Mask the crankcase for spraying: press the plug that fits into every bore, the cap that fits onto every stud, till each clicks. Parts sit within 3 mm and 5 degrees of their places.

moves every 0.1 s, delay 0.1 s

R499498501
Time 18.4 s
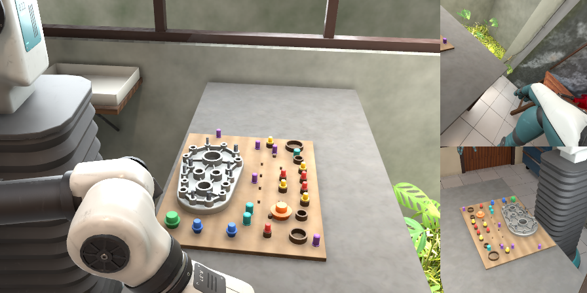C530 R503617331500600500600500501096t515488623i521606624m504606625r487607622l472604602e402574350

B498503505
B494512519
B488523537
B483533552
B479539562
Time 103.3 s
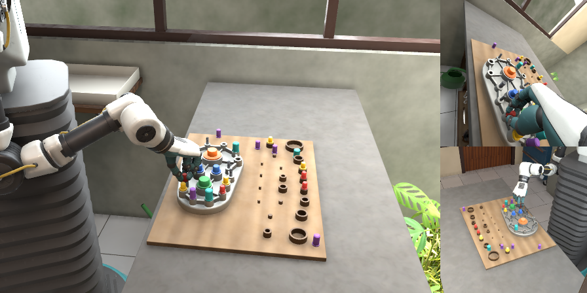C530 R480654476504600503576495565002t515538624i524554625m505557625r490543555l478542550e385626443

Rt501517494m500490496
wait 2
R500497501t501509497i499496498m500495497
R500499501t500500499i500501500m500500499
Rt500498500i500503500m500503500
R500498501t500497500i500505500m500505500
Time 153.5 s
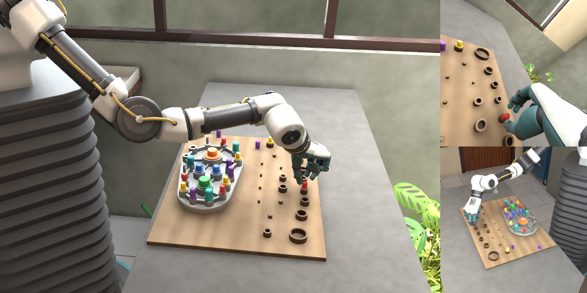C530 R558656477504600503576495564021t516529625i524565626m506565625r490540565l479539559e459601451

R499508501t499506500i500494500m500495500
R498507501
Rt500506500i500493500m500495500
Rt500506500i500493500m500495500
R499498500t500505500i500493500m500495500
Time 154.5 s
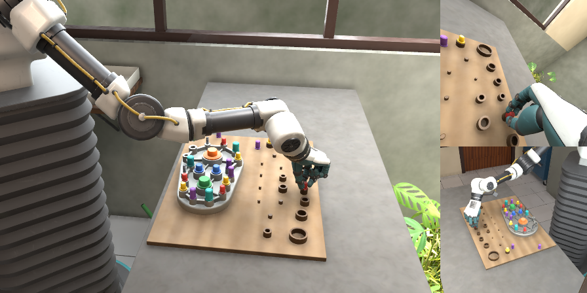C530 R558660477503600503576495565004t515538624i524555626m506558625r490540564l479539558e460601453

R497476501i498491497r500500497l501501497
R487467504t502515494m500491496r500500497
R474464509500498500500l500500498
R460469514500497500500i497491496r500500497l500500498
R451476519500496500500
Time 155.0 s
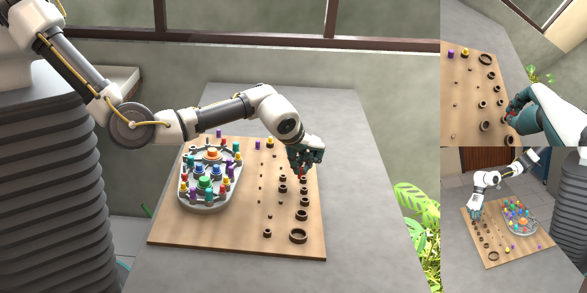C530 R552648479504600503575495566002t515539624i524554626m506558625r490540560l479540555e456603446

R446485521r500501497l500501498
R445488521501497500500
R445492521501496501500
R445493521500496501500r499501499l500501499
R444496522500496501500
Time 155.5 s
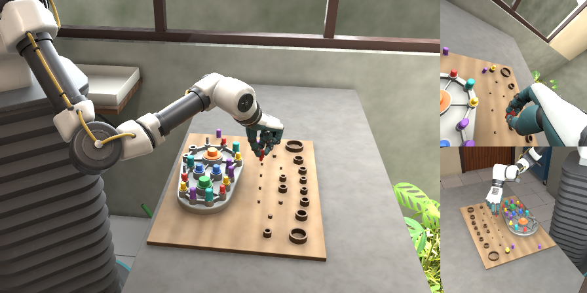C530 R526642488504600503571495570002t515539624i524554625m506558625r491541557l479541552e441608432

R444497522500497501500
R445498522500497501500t501515495i498492497r500502499
R444499522500497501500
R445502522500496500500
R446504521500496500500
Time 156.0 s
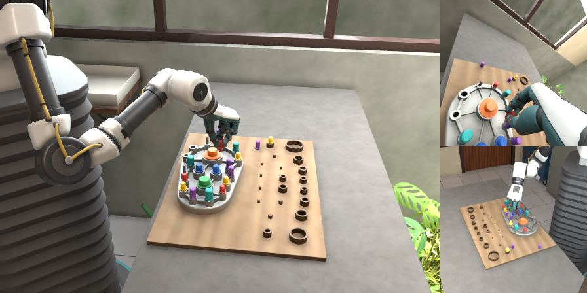C530 R500641498504600503568495574002t515539624i524555625m506558625r490543556l478542551e424615432

R450506520500496501500
R456508518500497501500
R470513513
R482516508
R494511503
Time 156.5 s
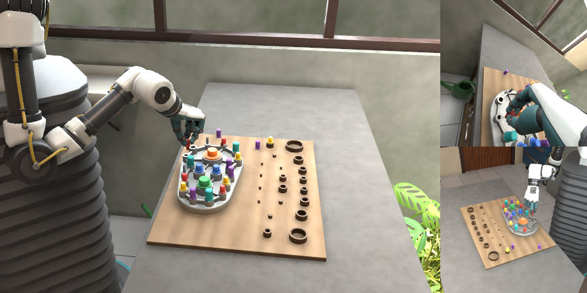C530 R479645506503600504564495577002t515539624i524555625m506558625r490543556l478542551e399624448

hold
R501500501500499500500
hold
R499499502
Rt500515494l500500499
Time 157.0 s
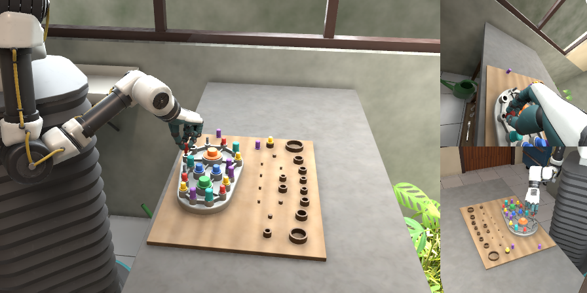C530 R479648506503600504563495577002t515539624i524555625m506558625r490543556l478542551e396624450

R500498502
R500499504
R500500504
R500503503
R500506502
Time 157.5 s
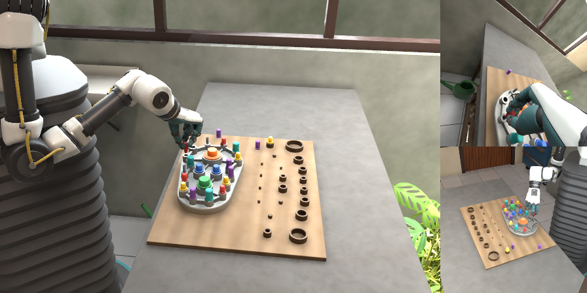C530 R478648507503600504563495577002t515539624i524555625m506558625r490543556l478542551e396625452

R500508501
R500510501
R500511501
R499512501
R499511501
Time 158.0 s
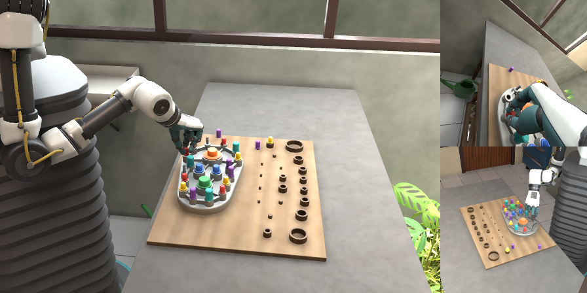C530 R479653507503600504563495577002t515539624i524554625m506557625r490543556l478542551e395625452

R500512501
R500514501
R500514501t502517494i498492497m500493497
hold
R499509500
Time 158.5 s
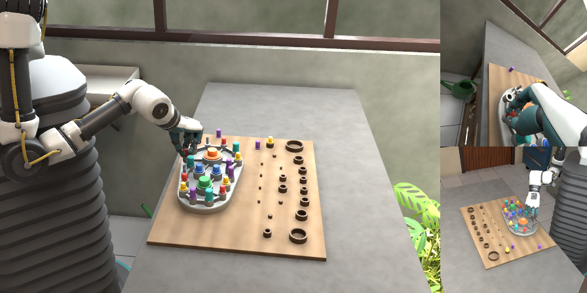C530 R479654507505600505563493577002t514537624i523552625m506556623r490543556l478542551e394624452

R499503500
R499498500
R499495501
R499494501
R500494501
hold
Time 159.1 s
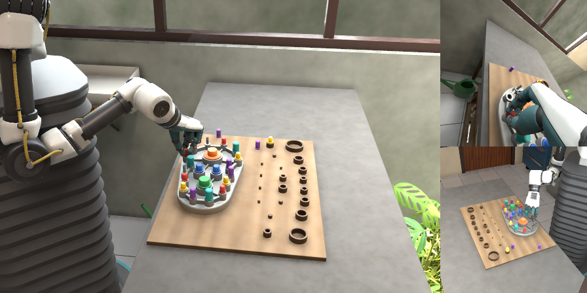C530 R478653507503600504563495577002t515538624i524554625m506557625r490543556l478542551e394625452

hold
Rt502516494i498491496m500491496
Rt501512496i498493497m500493497
R500497501t500504499i499498499m500498499
R500498501t500499500i500501500m500501500
Rt500497500i500503500m500504500
R500497501t500496500i500505500m500506500
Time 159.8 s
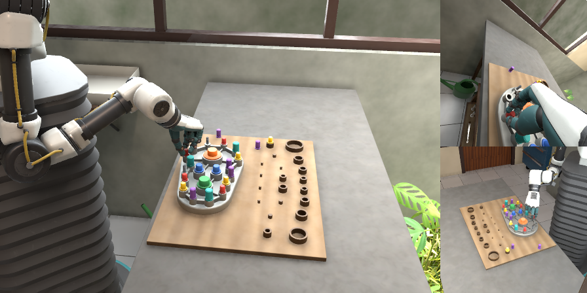C530 R479653507503600504563495577006t515536625i524555625m506558625r490543556l478542551e394625452

R501489502t500492500i501511500m500510500r500498504l501499504
R505481504500499500500t500494500i500509500m500505501r500499504l500499503
R522481512500496500500t500495500m501502500r500498507l501498506
R539488521500493501500i499502500l500499503
R552495527499491501500r500500503l500500503
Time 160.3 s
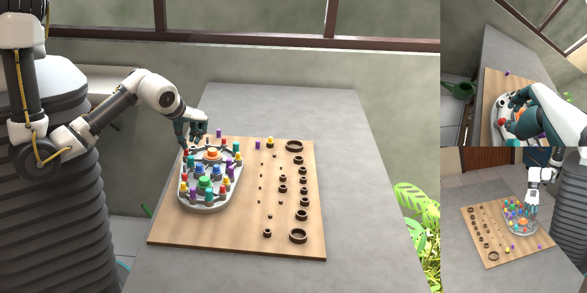C530 R486647511503600504560495580023t514528625i524566625m506566625r490541562l478539556e405625454

R556499530500490500500r500500502l500500502
R556501530500490499500r500500502
R555502529500490499500
R554503529500490499500r500500502l501500501
R553506528500490500500r500499501
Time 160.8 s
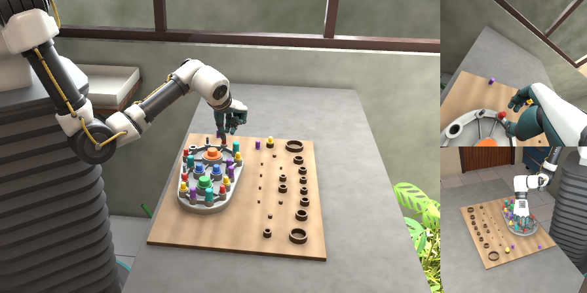C530 R513648525502600504546495589023t514528625i524566625m507566625r490541565l478539558e433620469

R550509527501491500500l500500501
R544512524501492499500
R530516517500494499500
R516517510500496499500
R504512503
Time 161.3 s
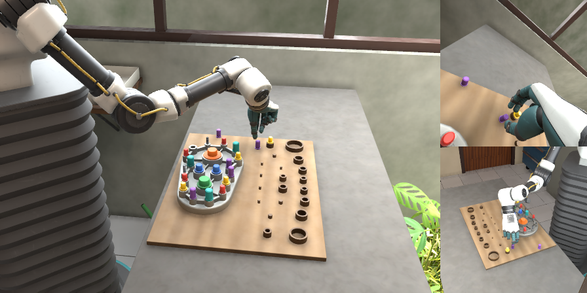C530 R532655535500600505534496594023t514528625i524566625m507566625r490540566l478539559e451609482

hold
R498500500
hold
hold
hold
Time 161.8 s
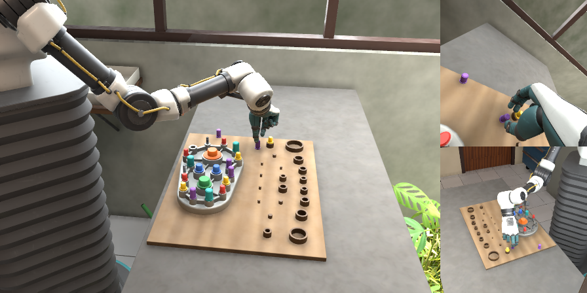C530 R532656535501600505534495594023t514528625i524566625m507566625r490540566l478539559e451609482

R499503500500500499500
R499507499
R498511499500499499500
R499509500t501506500i500495500m500495500
R499507500
Rt500506500i500495500
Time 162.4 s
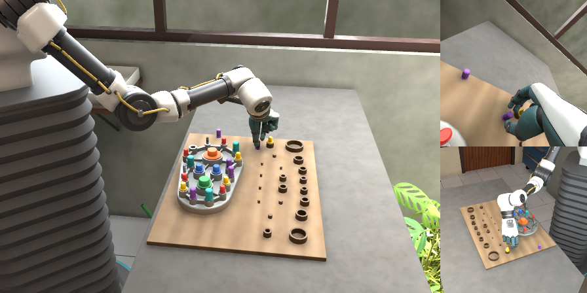C530 R532660534502600505533495594021t515529625i524565625m507565625r490540566l478539559e451609483

R498500500t500505500i500495500m500495500
Rt500505500i500495500m500495500
Rt500505500i500494500m500495500
Rt500501499i500499499
Rt501508497i499496498m500498498l501500500
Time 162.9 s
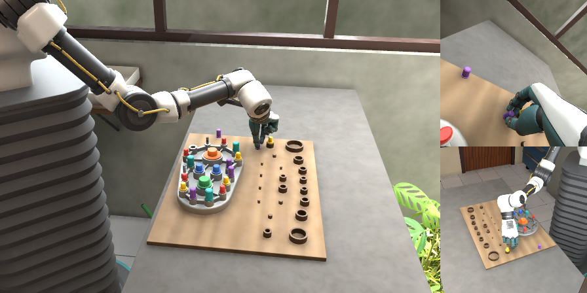C530 R532661534502600505533494594008t515535625i524558626m507558625r490540566l478539559e451609483

R499497500t502515494i498494497m499495497r500500497l501500498
R499488501t502520493i498491497m499494496
R497478500t502518494r500500497l501500497
R484471497t502516495r500500497
R469471492i498490496m500494497r500500497l500500498
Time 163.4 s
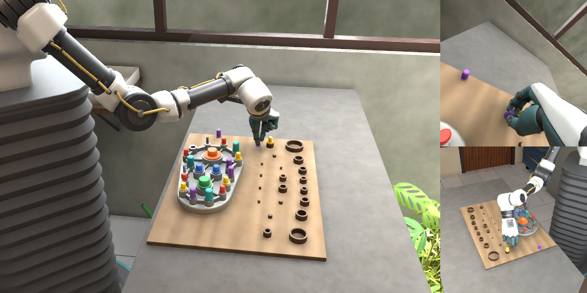C530 R532658535502600505533494594004t515539624i524558626m506556624r490540563l479539557e451609482

R456474489r500500497l500500498
R450477488
R446480487t502515494m500494498r500501497l500501498
R445483487
R449487488
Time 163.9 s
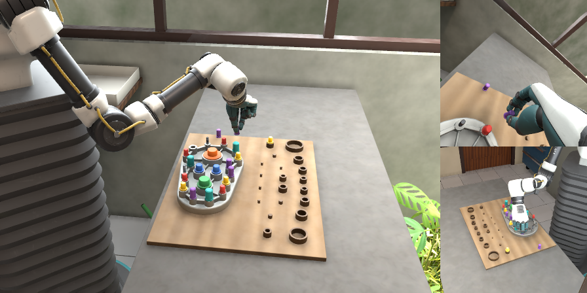C530 R513646529503600505533494594004t515538624i524558625m506556624r490540559l479540554e436619473

R454491490r500501498l500501498
R467499493
R480506496
R491508499r499501499
hold
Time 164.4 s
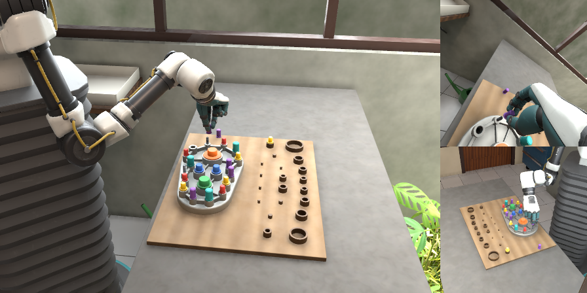C530 R494644525503600505533494594004t515538624i524558625m506556625r491541556l478541551e421624467

R499500501
hold
hold
R499500501
R499503501
R499506501
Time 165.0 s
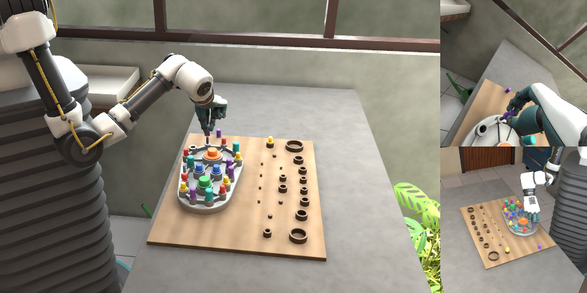C530 R494645525502600505533494594004t515538624i524558625m506556625r490542556l478541551e420624467

R499508500
R500509500
R499511500
R499511501
R499511501
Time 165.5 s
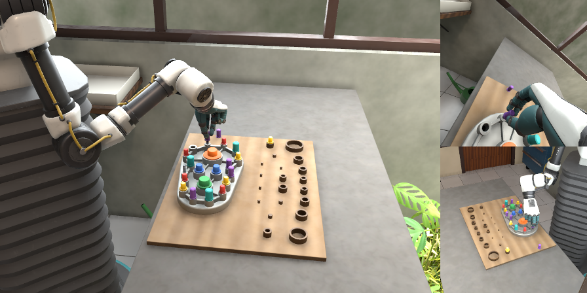C530 R494649524502600505533495594004t515538624i524558625m506556625r490542556l478541551e419625466

R499509501
R499508501
R499508500
R499509500
hold
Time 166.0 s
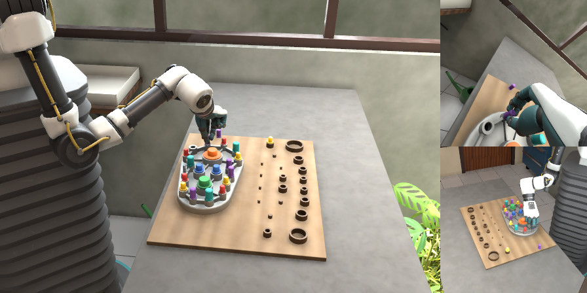C530 R494653525503600506533494594004t514537624i524558625m506556624r490542556l478541551e418625466

hold
R499500501t504516494i498490497r500501500
R498496501
R499493501
R499491501
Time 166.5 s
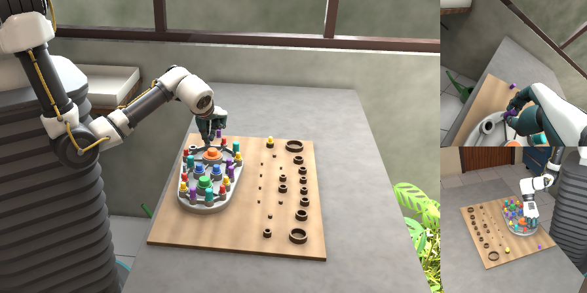C530 R494653525503600505533494594004t514538624i524558625m506556624r490542556l478541551e418625466

hold
hold
hold
R498496501t502508497i499494498m500497498
R498498501t500501500i500501500m500501500
R498499501t500498500i500502500m500502500
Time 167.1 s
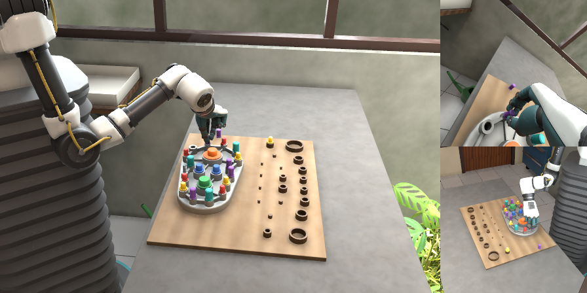C530 R494652525502600505533495594005t515537624i524558626m506556625r490543556l478541551e418625466

R499498501t500496500i500505500m500504500
R499490500t500492500i500508500m500509500r500499502l500499501
R502482501t501492500i499506500m500510500r500497503l500499504
R516482505t501495500m500506500r500498506l500499503
R533489509t501499500i499499500m500501500r500499504l501499506
